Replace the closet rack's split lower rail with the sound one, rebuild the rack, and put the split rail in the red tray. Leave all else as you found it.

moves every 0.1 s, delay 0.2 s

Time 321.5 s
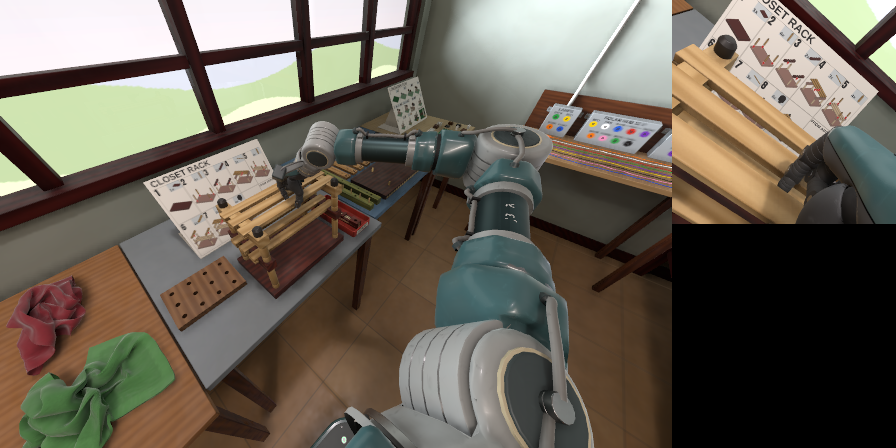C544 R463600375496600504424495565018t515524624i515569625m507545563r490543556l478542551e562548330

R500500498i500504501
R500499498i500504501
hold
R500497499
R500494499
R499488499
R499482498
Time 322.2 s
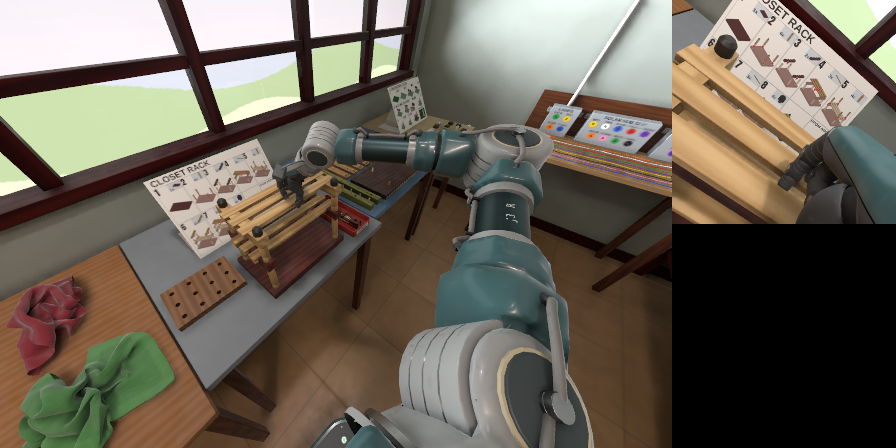C544 R464600374496600504424495565019t515524624i515571625m507545563r490543556l478542551e563548330

R499479498t500499500i499500500m500499502r500499502l500499501e500493499
R500480499i500498500m500499506r500500504l501498503e500492499
R500486499r500499504l501498506
R499493498m500500506r500498507l500499504
R499498498m500500506l500500502
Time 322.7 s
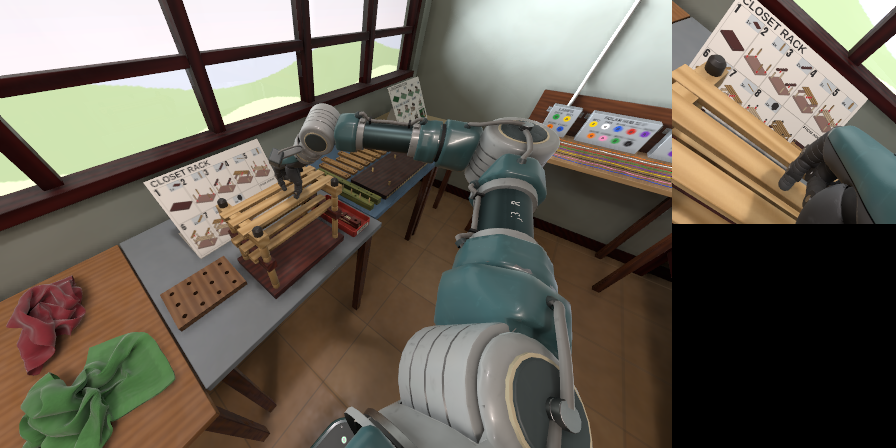C544 R463592375496600504424495565020t515523624i515572625m507544565r490542558l478541552e563545330

Rm500500502r500499504l500500502
Rm499500502r500500502
R500498498t500497500i500503500m499500502
R501492498t500492500i500508500l501500501
R501483499t500487500i500513500
R502471498t500483500i500516500l500500501
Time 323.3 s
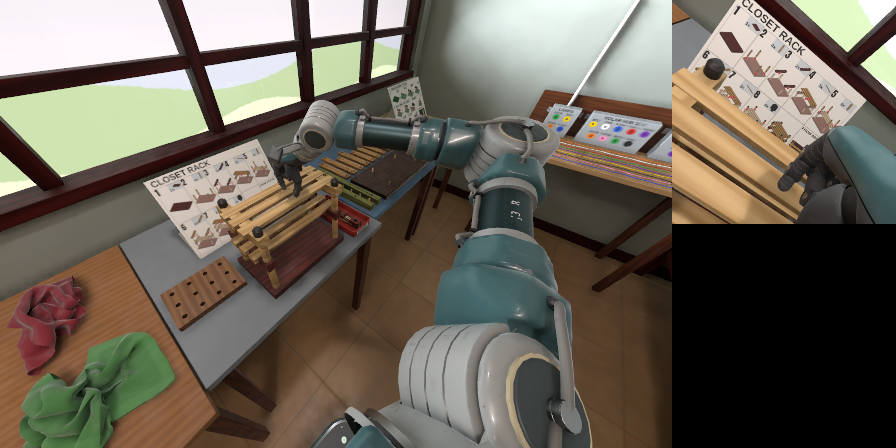C544 R463591375496600504424495565020t515522624i515571626m506544573r490540566l478540558e562545330

R502462497t500482500i500517500
R503452494t500482500i500518499l500499501
R505449491t500483499i500516498
R507455485e502488496
R509466482
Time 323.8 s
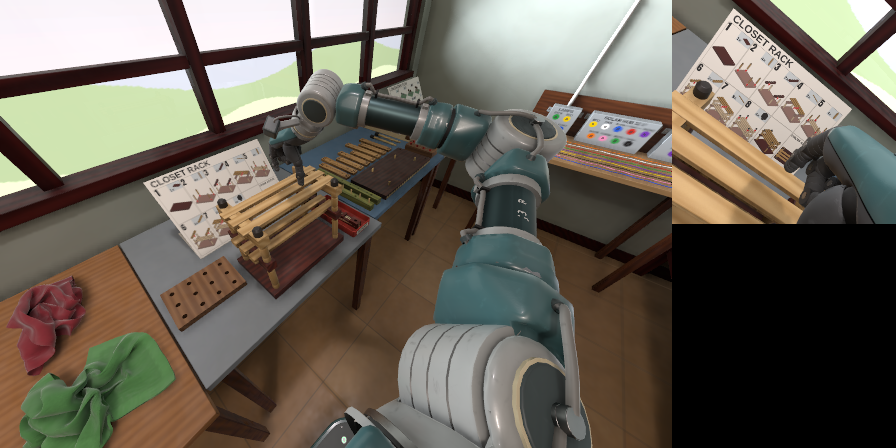C544 R464576374496600504424495565056t515499625i515595626m506544574r490540566l478540559e562542329

R509481481501499499500
R508492484
R505499490500500500500
R502499495
hold
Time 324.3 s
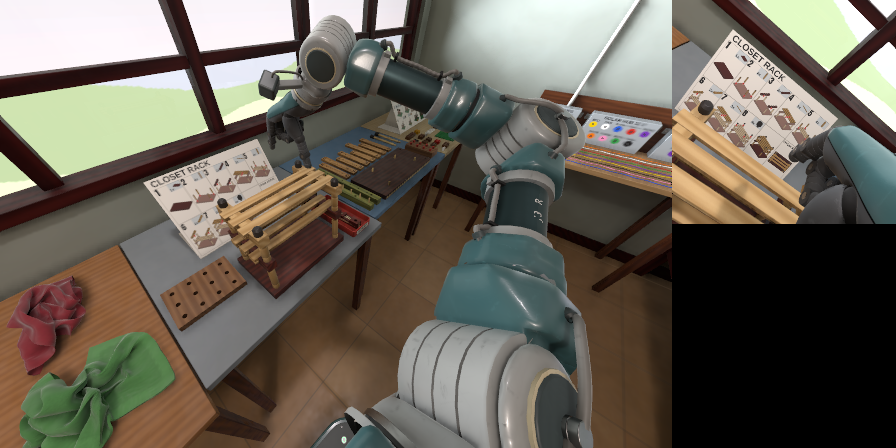C544 R468561367497600505424494564071t515488623i515606624m506544574r490540566l478539559e565539327

hold
hold
hold
hold
hold
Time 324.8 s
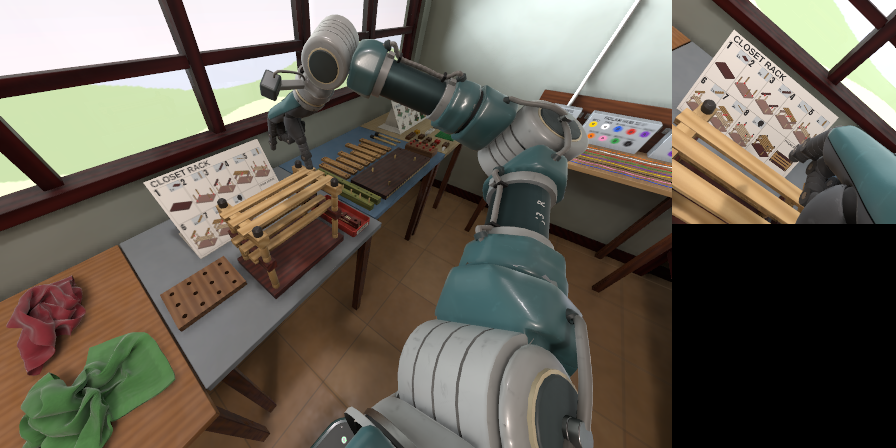C544 R469561366496600504424494565072t515488623i515606624m506544574r490540566l478539559e566539327

hold
hold
hold
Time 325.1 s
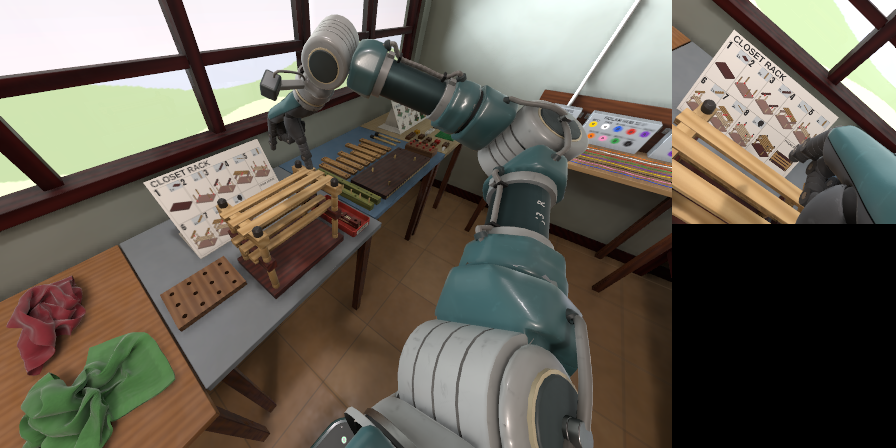C544 R469561366496600504424494565072t515488623i515606624m506544574r490540566l478539559e566539327

hold
hold
hold
hold
hold
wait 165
done
